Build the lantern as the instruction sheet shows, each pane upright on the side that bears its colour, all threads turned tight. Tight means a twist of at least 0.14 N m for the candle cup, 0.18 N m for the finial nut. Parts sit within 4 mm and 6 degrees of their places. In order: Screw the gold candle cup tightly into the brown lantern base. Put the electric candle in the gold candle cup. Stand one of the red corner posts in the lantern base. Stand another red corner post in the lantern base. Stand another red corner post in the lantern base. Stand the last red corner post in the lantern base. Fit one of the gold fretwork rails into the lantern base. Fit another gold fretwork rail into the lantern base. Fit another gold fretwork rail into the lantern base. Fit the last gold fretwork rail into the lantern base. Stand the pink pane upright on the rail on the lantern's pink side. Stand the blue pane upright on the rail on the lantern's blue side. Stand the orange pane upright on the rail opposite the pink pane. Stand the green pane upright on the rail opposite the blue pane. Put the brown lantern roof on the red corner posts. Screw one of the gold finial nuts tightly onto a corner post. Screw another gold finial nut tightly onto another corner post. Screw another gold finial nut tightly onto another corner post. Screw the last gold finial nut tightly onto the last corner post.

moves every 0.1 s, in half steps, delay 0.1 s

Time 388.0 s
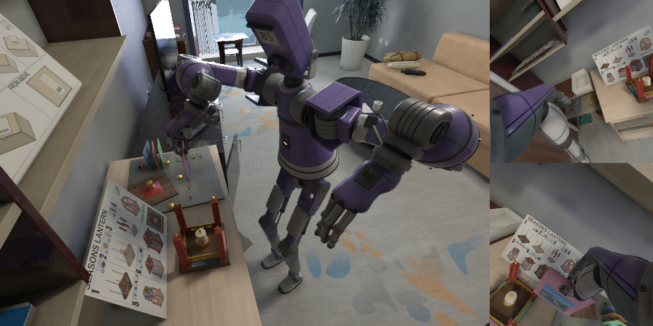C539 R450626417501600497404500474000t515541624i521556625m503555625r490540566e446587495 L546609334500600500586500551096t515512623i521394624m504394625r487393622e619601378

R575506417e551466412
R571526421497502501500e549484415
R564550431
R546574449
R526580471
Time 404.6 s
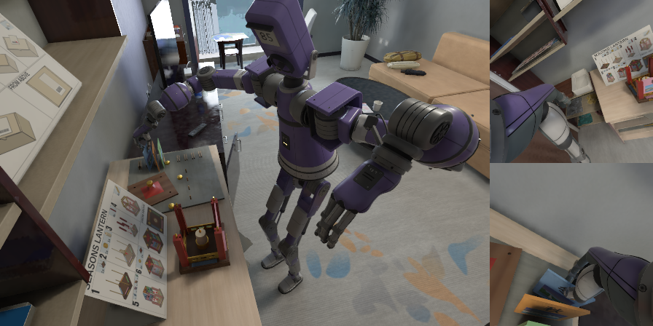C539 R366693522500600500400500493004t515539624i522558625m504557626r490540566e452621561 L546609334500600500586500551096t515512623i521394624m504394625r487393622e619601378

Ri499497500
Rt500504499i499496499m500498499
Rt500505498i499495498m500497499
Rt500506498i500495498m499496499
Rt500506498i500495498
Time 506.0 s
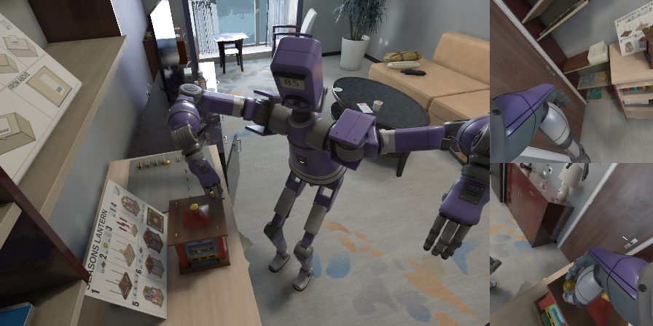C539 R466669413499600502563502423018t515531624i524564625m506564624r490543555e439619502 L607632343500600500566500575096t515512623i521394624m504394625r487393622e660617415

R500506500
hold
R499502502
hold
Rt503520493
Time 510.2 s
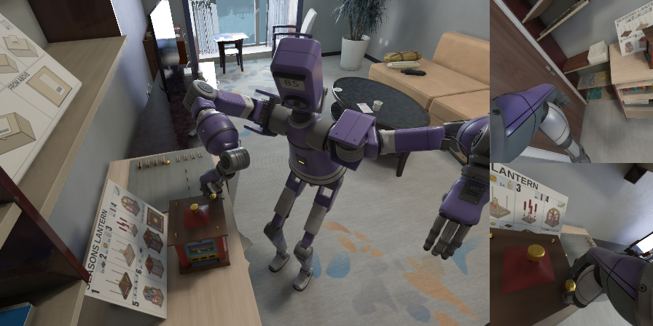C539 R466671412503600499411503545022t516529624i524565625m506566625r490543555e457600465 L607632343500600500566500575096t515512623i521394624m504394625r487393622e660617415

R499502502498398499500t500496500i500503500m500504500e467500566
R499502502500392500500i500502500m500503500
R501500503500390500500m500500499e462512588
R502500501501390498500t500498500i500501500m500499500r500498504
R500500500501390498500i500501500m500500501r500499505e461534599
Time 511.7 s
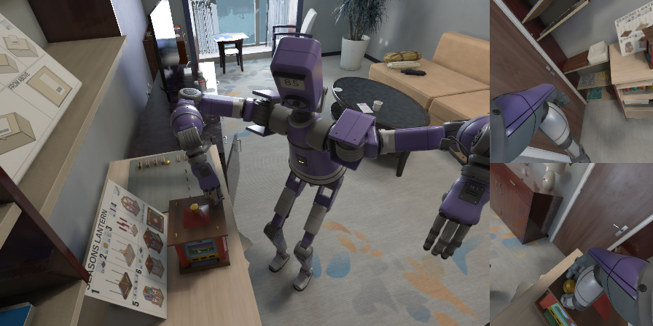C539 R466672413498600504559504419031t515524624i524570625m506570626r490540566e438624501 L607632343500600500566500575096t515512623i521394624m504394625r487393622e660617415

hold
hold
Rt500502500i500499500m500497500
Rt500505500i500496500m500494500
hold
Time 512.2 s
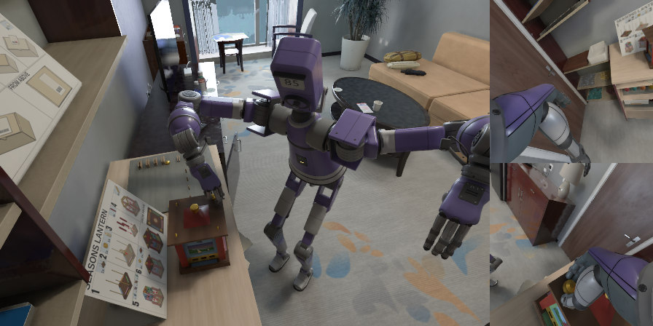C539 R466672413498600504563505423028t515525624i524568625m507568626r490540566e438625500 L607632343500600500566500575096t515512623i521394624m504394625r487393622e660617415

R500500500500502500500t500505500i500496500m500494499
Rt500499500i500496500
R500500500500506500500t500505499i500499500
R500500500500532500500t501513496i499496498m499494497r500500498
R500500500499560502500t502522493i499493497m499491496r500500497
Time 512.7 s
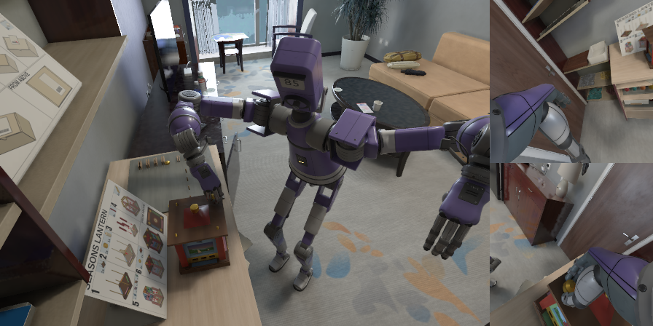C539 R466672413498600505555505417021t515528624i524564625m507563625r490540565e438624502 L607632342500600500566500575096t515512623i521394624m504394625r487393622e660617415

R500500500499582502500t502523492i499492497m499490495
R500500500500590500500i499492498r500500497e508468515
R498500499500594500500t502521493m500489496r500500497
R498500499500598500500
R498498499500604500500r500500497e511460456
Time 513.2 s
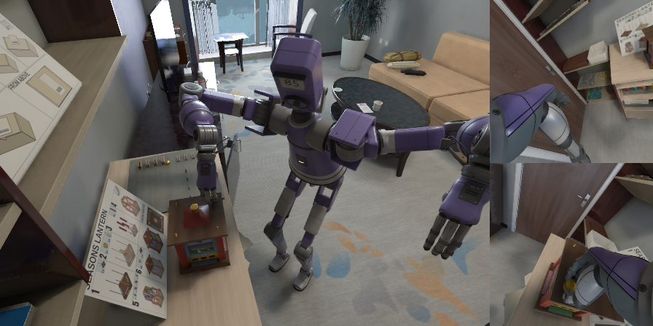C539 R466672413501600505479505402019t515530624i524563625m507563625r490540560e440617504 L607632343500600500566500575096t515512623i521394624m504394625r487393622e660617415

R498500499500608500500
R498500499500610500500
R498500499500610500500t503521493r500501498e526462408
R498500499500610500500
R497500501502610501500
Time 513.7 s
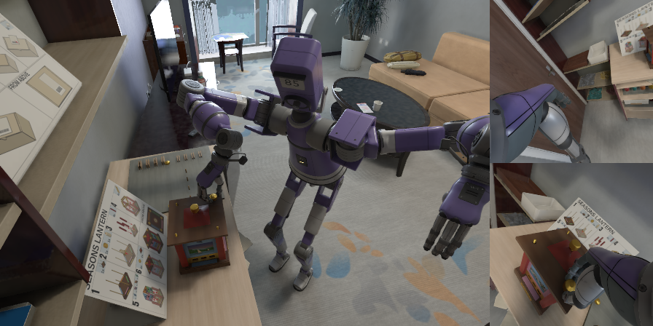C539 R466672413505600502407505463019t516529624i524563625m507563625r490541557e445607483 L607632343500600500566500575096t515512623i521394624m504394625r487393622e660617415

R497500501502610501500m499490496r500501499e534488414
R497500501502610501500e540480424
R497500501500602500500e542476438
R498500504500590500500t502521493m499491496r500501499e539476453
R498498504501566498500e530478471
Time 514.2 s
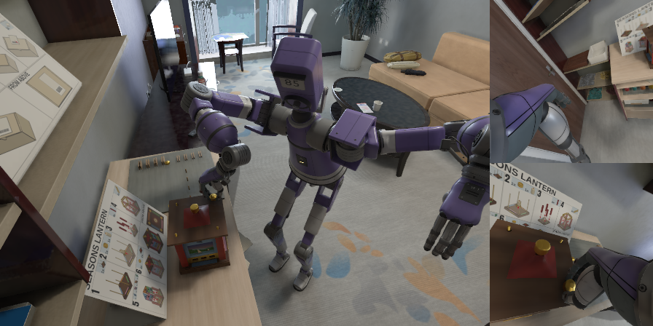C539 R466672413503600498415504552019t516529624i524562624m506562625r490542556e455602465 L607633342500600500566500575096t515512623i521394624m504394625r487393622e660617415

R499498502501532498500
hold
hold
hold
R496500503t501510497i499497499m500496498
R496500503501494498500t500499500i500499500m500499500
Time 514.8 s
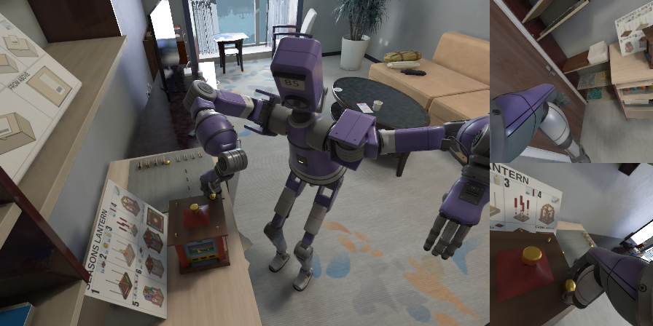C539 R466672413503600498423504563019t516529624i524562624m506562625r490543555e458601463 L607632342500600500566500575096t515512623i521394624m504394625r487393622e660617415

R497500501499468497500i500501500m500501500
R497500501499440497500t500499500i500502500m500502500
R500500500499414497500i500503500m500503500e480490548
R501500498501398498500t500499499i500504500m500504500
R501500498501390498500t500498499m500504500
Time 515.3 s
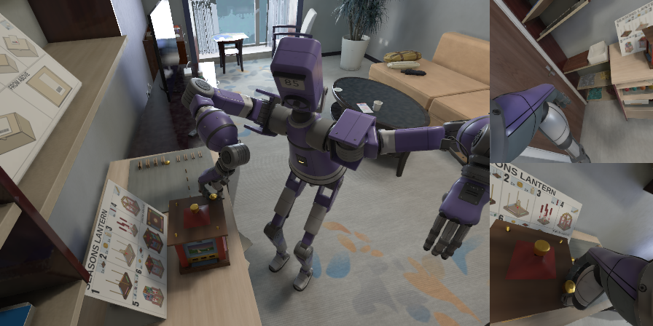C539 R465672413504600500402504519024t516525624i524565625m506564625r490543555e453599473 L607632343500600500566500575096t515512623i521394624m504394625r487393622e660617415

R501500498498394499500t500498500
R500500500498390499500i500501500m500503500r500499503e452542595
R502500501499390497500i500502501r500498506
R502500501499392497500r500497507
R501500498498394499500t499501500r500498506e478544579
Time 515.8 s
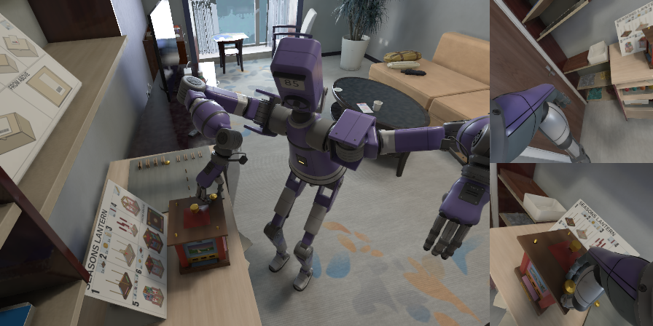C539 R465672413503600504430505428031t516523624i524568625m506569625r490541560e443609495 L607632343500600500566500575096t515512623i521394624m504394625r487393622e660617415

R501502498498398499500i500501500r500500505
R500502500499402497500
R500500500499406497500
R500500500499406497500
R500500500501408498500
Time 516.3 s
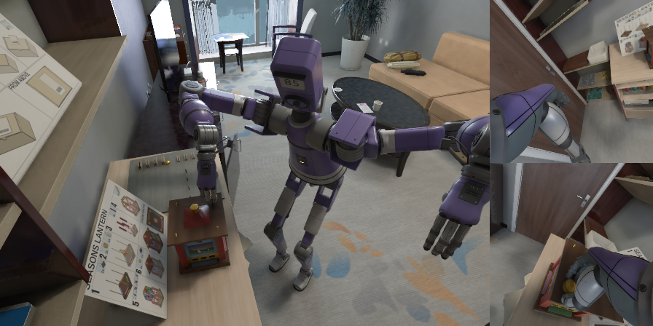C539 R466672413499600505513505401031t515524624i524570625m506569625r490541566e439619505 L607632343500600500566500575096t515512623i521394624m504394625r487393622e660617415

R501500498500416500500
R501500498498434499500
R500500500498464499500
hold
hold
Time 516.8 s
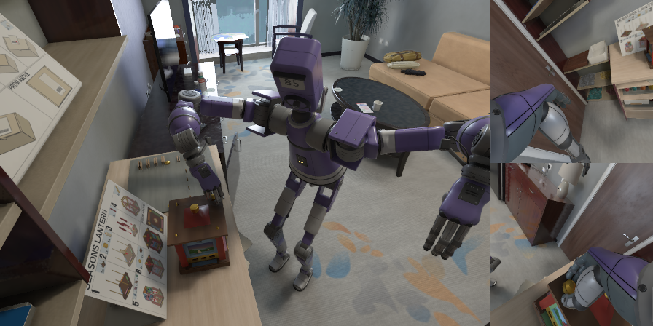C539 R466672413498600503564504423030t515524624i524570625m506569625r490541566e438624501 L607632343500600500566500575096t515512623i521394624m504394625r487393622e660617415

R500502500
hold
hold
R500502500
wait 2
Rt500502500i500498500m500499500
R500500500500502500500t500504500i500495500m500496500
Rt500504500
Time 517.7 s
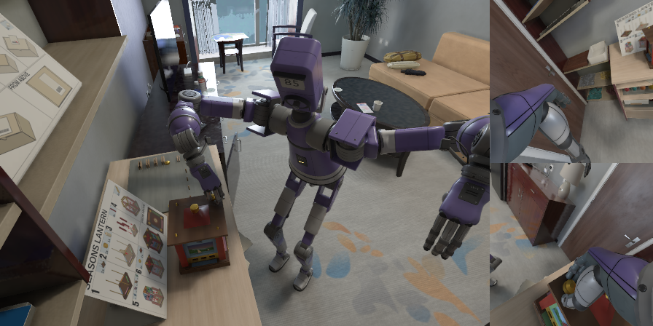C539 R466672413498600503563504423029t515525624i524569625m506569625r490541566e438624501 L607632343500600500566500575096t515512623i521394624m504394625r487393622e660617415

Rt500504500i500495500m500496500
R500500500500502500500t500499500i500496500m500496500
R500500500500506500500t500502500i500499500m500499500
R500502500502532501500t501511497i499496498m500497498r500500498
R499502502502560501500t502520494i499493497m500493497r500500497
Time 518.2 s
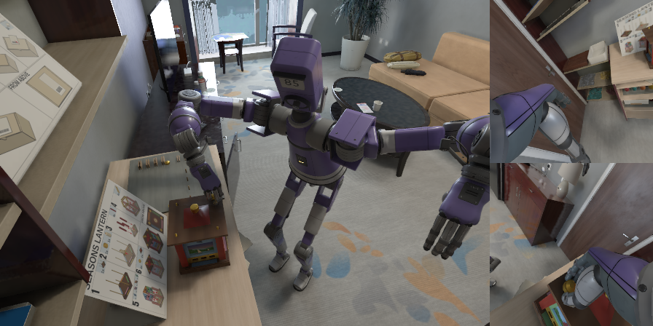C539 R466672413498600504560504420022t515527624i524563625m506565625r490541566e438623502 L607632343500600500566500575096t515512623i521394624m504394625r487393622e660617415

R497500501500582500500t503522493i498491497m500491496
R498500499500590500500i498490497m500490496r500500497
R498500499500596500500r500500497
R498500499500598500500m499489496e509464478
R498500499500602500500r500500497
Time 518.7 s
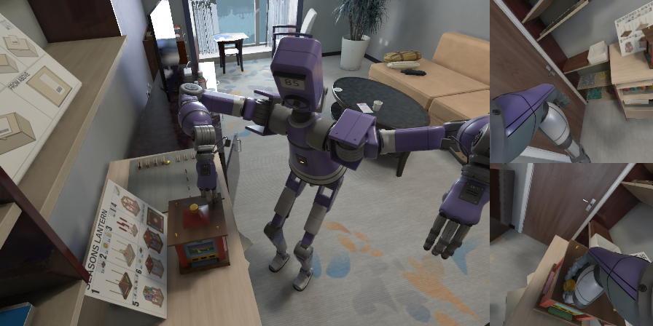C539 R466672413501600505488505401018t515531624i524563625m506565624r490541561e440617504 L607632343500600500566500575096t515512623i521394624m504394625r487393622e660617415

R498500499500608500500e515456434
R496500500500608500500
R496500500502612501500t502520493m500491496r500501498
R497500501502612501500e533464403
R496500503502610501500
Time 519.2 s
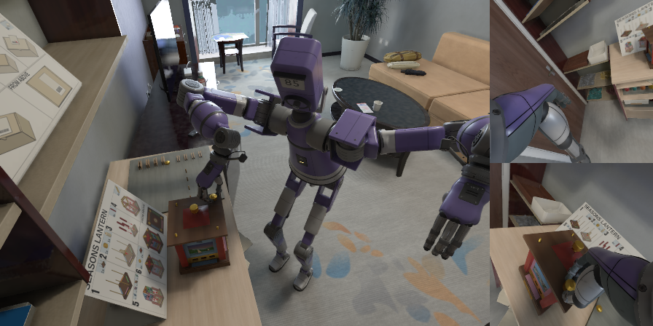C539 R466672413505600502411505454018t516530624i524562625m505562624r490541558e446607483 L607632343500600500566500575096t515512623i521394624m504394625r487393622e660617415

R496500503502610501500m500493497r500501499
R498500504502610501500e538486425
R498500504502602501500e542476438
R498500504502590501500e539474453
R498500504500566500500e530478471
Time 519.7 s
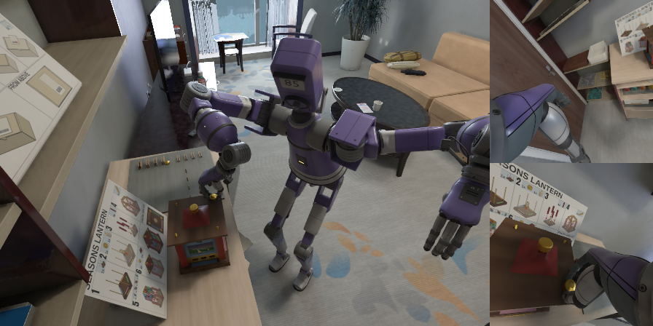C539 R465672413504600498411504546018t515530624i523562625m505562624r490542556e456602465 L607633342500600500566500575096t515512623i521394624m504394625r487393622e660617415

R498500504500530500500
hold
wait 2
Rt501511497i499496499m500497499
R498500504499494497500t501500500i500500501m500499500
R498500504499468497500t500499500i500501500m500501500
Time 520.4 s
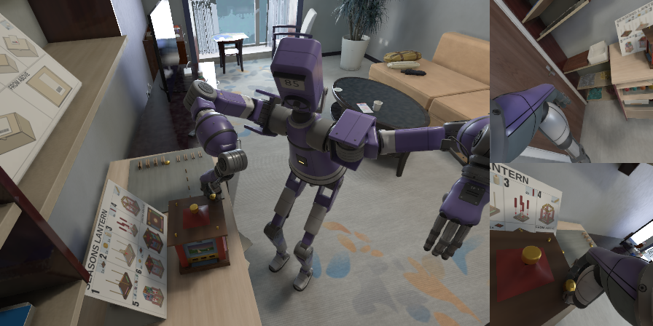C539 R465672413503600498422503563019t515529624i523562625m505562624r490542556e458600463 L607632342500600500566500575096t515512623i521394624m504394625r487393622e660617415

R499500502499438497500t500499500i500502500m500502500
R500500500501414498500t499499500i500503500m500503500e478490547
R500500500501396498500t499499500i500503500m500504500
R501502498499390497500t499499499i500503500
R501502498499388497500e450538587
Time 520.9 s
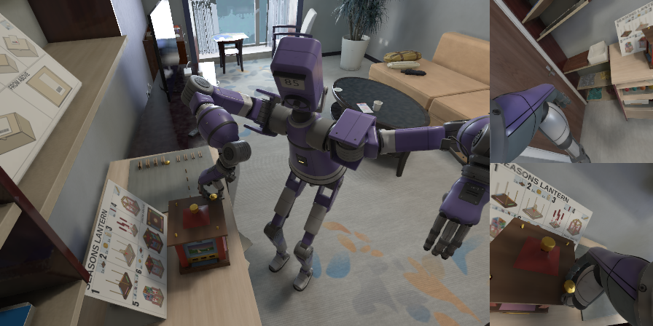C539 R465672413504600501400504501026t515525625i523565625m505566624r490542556e451600476 L607632343500600500566500575096t515512623i521394624m504394625r487393622e660617415

R501500498499390497500i500502500
R501500498498392499500
R503500499498392499500e472540591
R502500501498392499500i500501500r500499501
R502500501499396497500m500501500r500499502
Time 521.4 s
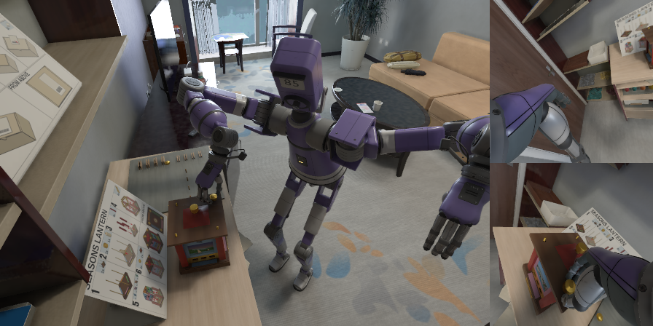C539 R466672413502600505446505416028t515524624i523567625m505567624r490542556e442611500 L607632343500600500566500575096t515512623i521394624m504394625r487393622e660617415

R500502500499404497500r500499503e491534540
R501500498499404497500t500500501i500501501m501501501r500499504
R501500498498408499500m501501501r500499504
R500500500498412499500i500501500e489544486
R500502500500414500500r500500502
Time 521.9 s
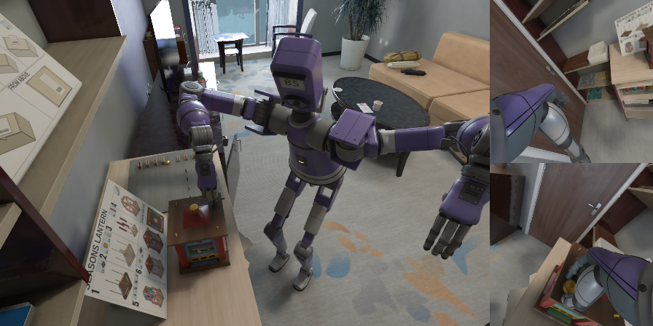C539 R466672413499600504528505404030t515524624i523569626m506569625r490541561e439621504 L607632343500600500566500575096t515512623i521394624m504394625r487393622e660617415

R502502501500430500500
R502500501498462499500r500500501
Rm500501500r500500501
Rr500500502
Ri500501500
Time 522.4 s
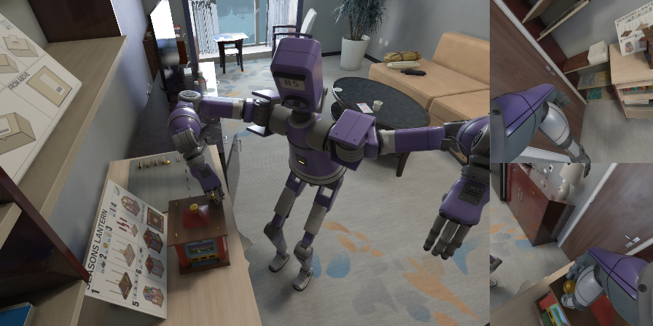C539 R466672413498600503563504423030t515524625i523569625m506569625r490541563e438625501 L607632343500600500566500575096t515512623i521394624m504394625r487393622e660617415

Rr500500502
Rt500503500i500500501m500499501
Rt500506499i500497500m500496500
Rt500506500i500496500m500495500
R498502499502502501500t500505500i500495500m500494500
Rt500499500i500496500
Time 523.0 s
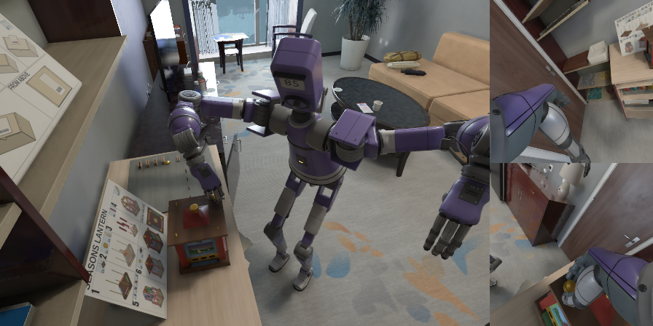C539 R466672413498600503563504422023t515528625i523567625m506566625r490541566e438625501 L607632343500600500566500575096t515512623i521394624m504394625r487393622e660617415

Rt500501500i500498500m500499500
R500502500500504500500t501509497i500498499m500497498
R500502500500526500500t502519495i499495498m500494497r500500497
R500500500500554500500t502525492i499491497m500490496
R500500500500578500500t503523492r500500497e507472526
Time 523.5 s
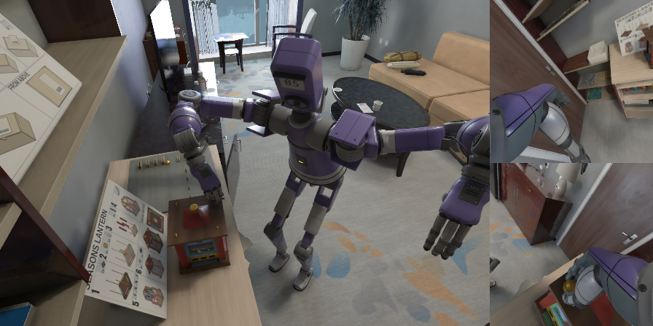C539 R466672413498600504552505415019t515530624i523564625m506564625r490541564e438623503 L607632343500600500566500575096t515512623i521394624m504394625r487393622e660617415

R500500500500588500500i499490497m499490496r500500497
R498500499500594500500
R498500499500598500500r500500497
R498500499502602501500e511462456
R498500499502608501500t504521493r500501497
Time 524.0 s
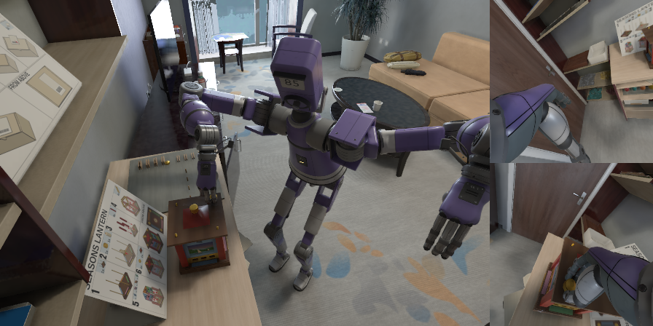C539 R466672413502600505473505404018t514531624i524564625m505563625r490541560e441615502 L607632343500600500566500575096t515512623i521394624m504394625r487393622e660617415

R496500498500610500500e520456420
R496500498500610500500t504520493i498491497r500501498
R496500500502610501500t503519493m500492497r500501498e531462406
R497500501502612501500t502519494i498492498m501494498
R497500501502612501500t502519494r500501499
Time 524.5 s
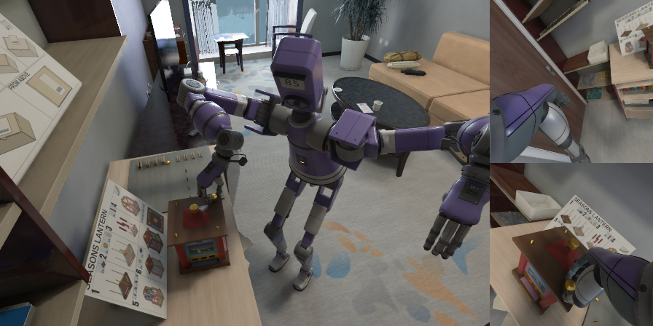C539 R465672413505600502405505468018t516530624i524563625m505561624r490542556e447605479 L607632343500600500566500575096t515512623i521394624m504394625r487393622e660617415

R497500501500610500500e535492421
R497500501500606500500t502519494i498493498m500495498e542478434
R497500501502594501500t502518494i499494498e538482447
R497500501503570499500i499495498m500496498e528486467
R497500501501538498500t502517495
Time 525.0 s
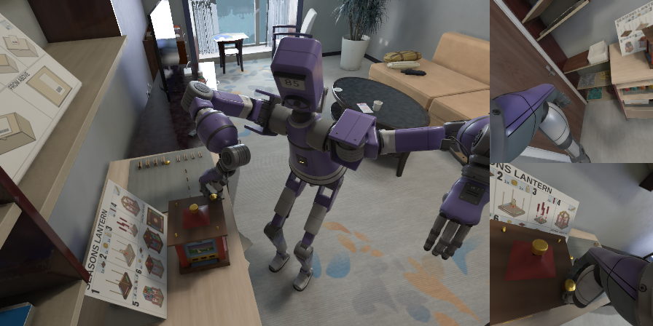C539 R466672413503600498417504555018t515529624i524563625m506562625r490543556e456602464 L607633342500600500566500575096t515512623i521394624m504394625r487393622e660617415

Rt503518494
Rt504521494i499494499m499494498
R496500503499502497500t504522493
Ri499493498
Rt504521494m500495498
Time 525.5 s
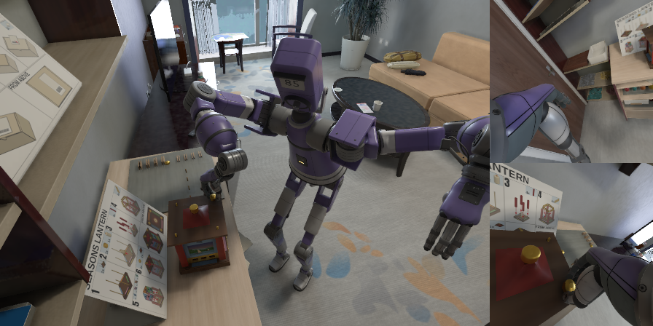C539 R466672413503600498423504563018t515529624i524563625m506561625r490543556e457601463 L607632342500600500566500575096t515512623i521394624m504394625r487393622e660617415

Rt502513497i499496499m500497499
Rt500502500i500499500m500499500
R497500501501488498500t500499500i500501500m500501500
R497500501501458498500i500502500m500502500
R500502500499430497500t500500499i500503500m500503500e484490537
R500502500499408497500t500499499i500504500m500504500
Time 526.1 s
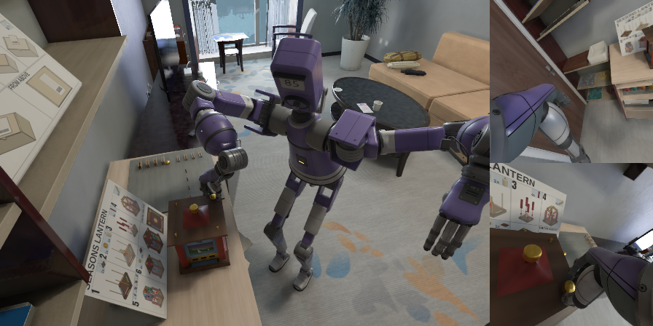C539 R465672413504600499412504547023t515525625i524564625m506562625r490543556e455601467 L607632342500600500566500575096t515512623i521394624m504394625r487393622e660617415

R501500498499394497500t500497499i500505500m500506500r500499503
R501500498499390497500r500498506e464508580
R501500498498390499500t500499500i500503501r500497507
R501500498498394499500m500502500r500499506e465524592
R503502499500392500500r500500504
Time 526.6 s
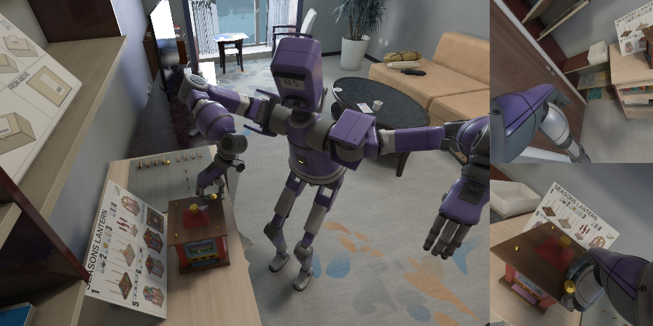C539 R465672413504600502411505455031t514523624i523569625m506569625r490540562e446603488 L607632343500600500566500575096t515512623i521394624m504394625r487393622e660617415

R502502501501392498500r500500503
R502502501501394498500t500501500e477546578
R500502500499396497500
R501502498499404497500e490532538
R501502498499406497500
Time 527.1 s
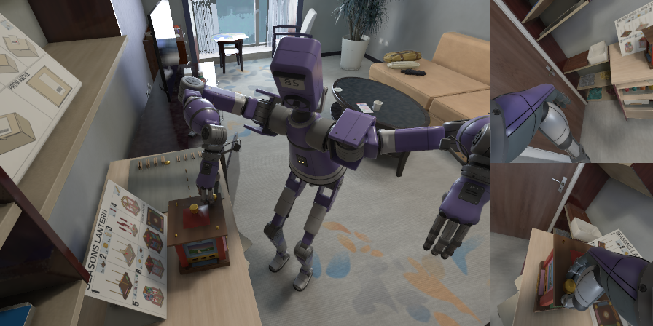C539 R466672413501600505484505401031t515524624i523570626m506570625r490540566e441614505 L607632343500600500566500575096t515512623i521394624m504394625r487393622e660617415

R502502501500408500500e486550502
R502502501500410500500e483562485
R499502502500416500500i501501499
R500502500498442499500
R502500501498472499500
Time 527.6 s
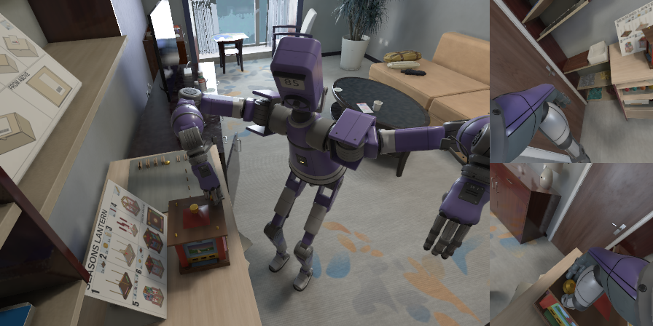C539 R466672413498600504558504419031t515524624i524570625m506570625r490540566e438625501 L607632343500600500566500575096t515512623i521394624m504394625r487393622e660617415

R502500501
R500500500
R500500500502500501500i499501500
R500500500t500505500i499496500m501496500
Ri500491500
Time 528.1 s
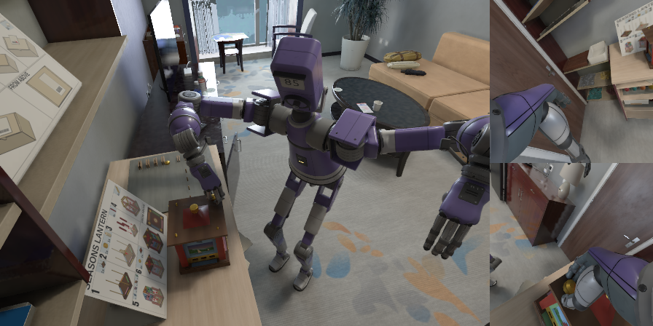C539 R466672413498600503564504423031t515524624i524571625m506570625r490540566e438625501 L607632343500600500566500575096t515512623i521394624m504394625r487393622e660617415

R500502500500502500500
Rt500504500i500497500m500496500
R501500498500502500500t500499500i500498501m500496501
R501500498500502500500t501504499i499499500m500499500
R498500499500520500500t501512497i499495499m499497498r500501498
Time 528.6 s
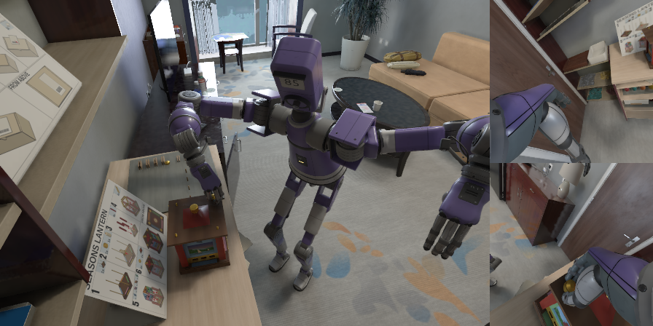C539 R466672413498600504562504422022t515527625i524563625m507564626r490540566e438625501 L607632343500600500566500575096t515512623i521394624m504394625r487393622e660617415

R498500499500550500500t501514496r500500497
R498500499500574500500t501515496i499495498m499496498
R498500499500586500500t502515496i499494498m500494498r500500497e508468520
R498500499502594501500t502517494i499492497m500492497r500500497
R498500499502598501500t502518494
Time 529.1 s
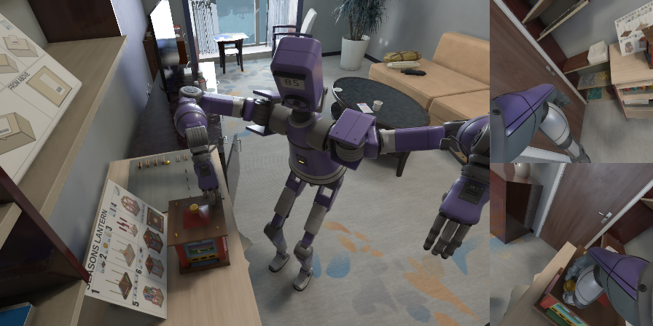C539 R466672413500600505512505401018t515530624i524562625m506565625r490540562e439619505 L607632343500600500566500575096t515512623i521394624m504394625r487393622e660617415

R496500498500600500500t502519493i498491497m500491496r500500497
R496500498500606500500
R496500500500608500500r500501497e517458426
R496500500499610502500
R495500502501612503500
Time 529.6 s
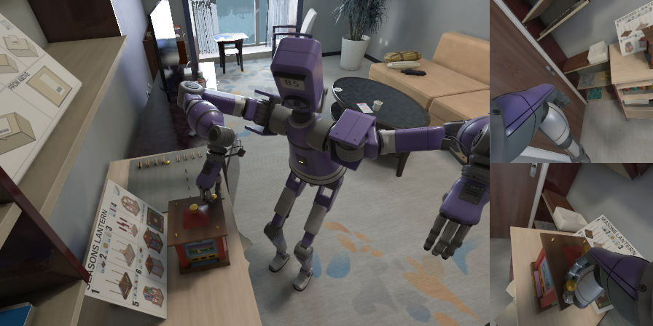C539 R466672413504600503428505431018t515530624i524562625m507564624r490541558e443610490 L607632343500600500566500575096t515512623i521394624m504394625r487393622e660617415

R496500503502610501500r500501499e533472407
R496500503501610498500
R497500505503612499500e539480421
R497500505503606499500t502520493m499492497r500501499e542476434
R499500506502596501500e545468446
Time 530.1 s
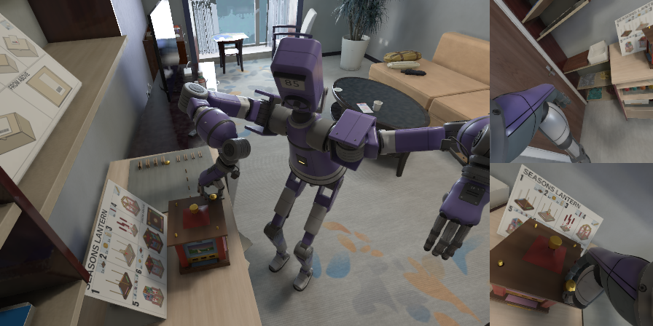C539 R465672412505600499403505524018t515530624i524561624m507564624r490542557e453604468 L607632342500600500566500575096t515512623i521394624m504394625r487393622e660617415

R500498504502576501500e534476463
R500498504501544498500
hold
hold
hold
